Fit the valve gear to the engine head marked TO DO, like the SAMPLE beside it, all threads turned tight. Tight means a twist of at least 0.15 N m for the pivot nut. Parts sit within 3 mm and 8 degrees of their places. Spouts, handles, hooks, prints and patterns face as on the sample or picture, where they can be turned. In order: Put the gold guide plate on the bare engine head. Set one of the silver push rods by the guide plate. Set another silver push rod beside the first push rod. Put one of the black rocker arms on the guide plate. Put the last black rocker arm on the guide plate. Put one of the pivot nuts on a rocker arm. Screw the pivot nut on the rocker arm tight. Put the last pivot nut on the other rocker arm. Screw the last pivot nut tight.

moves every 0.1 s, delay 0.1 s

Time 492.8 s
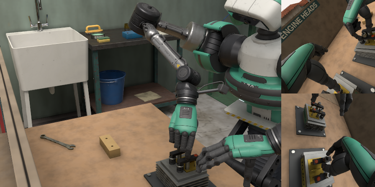C522 R529636457500600501495501400013t515527624i515566625m507543574r490540566l479539560e498556554 L543624414466594505591535478096t515512623i521394624m504394625r487393622l472396602e641639428

R500499498499464499500e489526509
R500500499499463499500e485546506
R500500500500461499500e486556501
R499501501500458500500e491555493
R500501500500452500500
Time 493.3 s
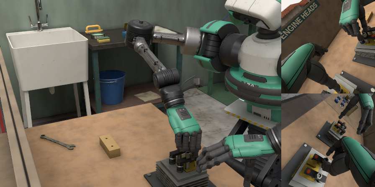C522 R529635457500600501558500418013t515527624i515566625m507543574r490540566l479539560e493576555 L543624414466594505591535478096t515512623i521394624m504394625r487393622l472396602e641639428

R500500500500446500500
R501500500500443500500e510516458
R502500500500443500500t499504500i500497500
R502499500499443501500t500505500i501496500e519503449
R501501501500448501500t500505500i501496500
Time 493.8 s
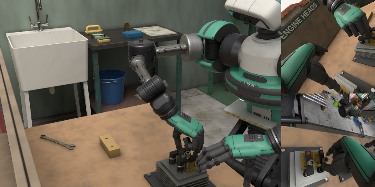C522 R529635457501600500600499501010t515529625i515564625m507543574r490540566l479539560e497586535 L543624414466594505591535478096t515512623i521394624m504394625r487393622l472396602e641638428

R500500500500459501500t500499500i500496500
R500500500501476501500i500496500
R500499500500496501500i500496500e502496495
R499500500500517501500i501496500e492496513
R499500500500538501500i500496500
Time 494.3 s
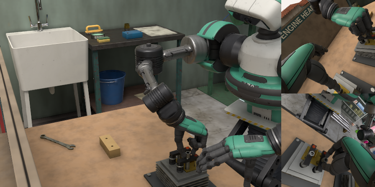C522 R529635457501600500596499529008t515528625i516558625m507543574r490540566l479539560e501585528 L543624414466594505591535478096t515512623i521394624m504394625r487393622l472396602e641639428

R499500500500551501500i500496500
R499500500500556500500t500505499i500497499r500500499e481495549
R499500500500557500500t501510498i502492497m500500498r500500497l500501498
R498500500500557500500t501514496i502488495m500500497l501500497e489482545
R499499500499555500500i502488495m500500497r500500497l501500497
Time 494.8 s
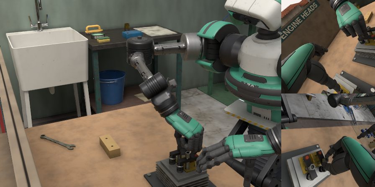C522 R529636457500600501580501440003t514532624i516557625m507543572r490540564l479539558e493582550 L543624414466594505591535478096t515512623i521394624m504394625r487393622l472396602e641639428

R499499500498550500500i502487495m500500497r500500497l501500497e499468527
R499498500498545500500m500500497r500500497
R499498500499542500500t503511497i502488496m500500497r500500497l500500498
R499499501500541500500m500500497r500500497l500500498e506469499
R499499501500540500500
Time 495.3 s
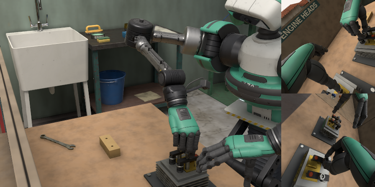C522 R529636457501600501514501401003t514533624i516557625m507544568r491540560l479539554e494567557 L543624414466594505591535478096t515512623i521394624m504394625r487393622l472396602e641639428

R499499501500542500500m500500497r500501498l500501498e508479486
R499499501500547501500
R499499501500552501500
R500499501500555501500t502510497m500501498r499501499l500501499e514491458
R500499501500556501500
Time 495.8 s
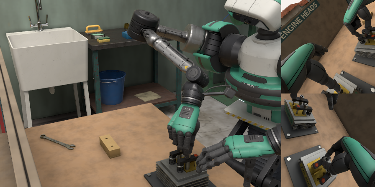C522 R528636457502600500436501423003t515533624i517557626m507544564r490541557l479541552e498560544 L543624414466594505591535478096t515512623i521394624m504394625r487393622l472396602e641639428

R500499501500557501500e523496449
R500499501501557501500t502510497i501486495r500501499l500501499
R501499502501557500500
R501499502501557500500e522511461
R502499502500556500500i502488495r500501499
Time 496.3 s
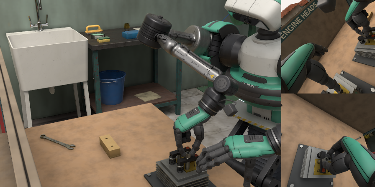C522 R528636457501600500401501513003t515532624i516557625m507545563r490542556l478542551e508562522 L543624414466594505591535478096t515512623i521394624m504394625r487393622l472396602e641639428

R502499502500549501500t501506499i501494498r500501500e521502474
R502499501500538500500t499500500i500501500r500499500e519493482
R501499501500524500500t500499500r500499500
R501499500t500498500i500501500
Rt500498500i500501500
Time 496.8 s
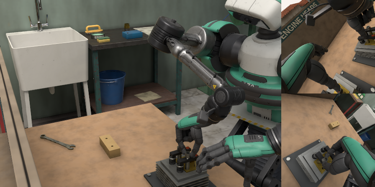C522 R528636458500600500424500565006t515531624i516559626m507545563r490542556l478542551e515562514 L543624414466594505591535478096t515512623i521394624m504394625r487393622l472396602e641638428

R500500500t500497500i500502500
R500500500500500500500t500496500i499507499m500500502r500499504l501498502
Rt500497500m500499507l501498505
Rt500499500m499500505r500499507l500499504
R500500500500496500500i500501500m499500503l500499502
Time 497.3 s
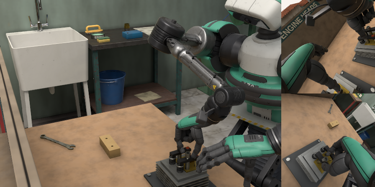C522 R528636457500600500424500565013t515527624i515567625m507544568r490540561l479540555e516563514 L543624414466594505591535478096t515512623i521394624m504394625r487393622l472396602e641638428

R499500500500488500500m500500502r500500504l500500502
R499499500500475500500m500500502
R499499500500459500500m500500502r500500502l500500502e491484518
R500499500500448500500m500500502l500500502
R500499500500444500500m500500502
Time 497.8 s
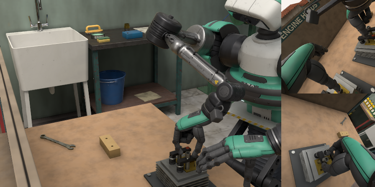C522 R528636457501600500402501517013t515527624i515567625m506544571r490540565l478540557e512558521 L543624414466594506591535478096t515512623i521394624m504394625r487393622l472396602e641639428

R500499500500444500500m500500502l500500502e479490537
R499500500500444500500m500500502
R500499500499444500500m500500502e479497545
R500500500499444500500
R500500500500445500500l501499500e481507546
